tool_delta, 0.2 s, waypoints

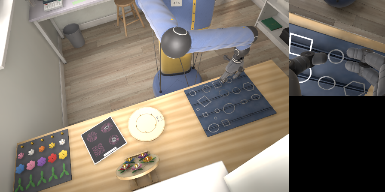R 421 1039 737, 0 100 1, 86 -1 52, 37, tips 0 -31 159, 15 29 160, -15 29 160. Base. Camera 1848, -11 84 53, 99 13 0

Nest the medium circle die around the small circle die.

R500500505500500500499t500500500i500500500m500500500 B500500500
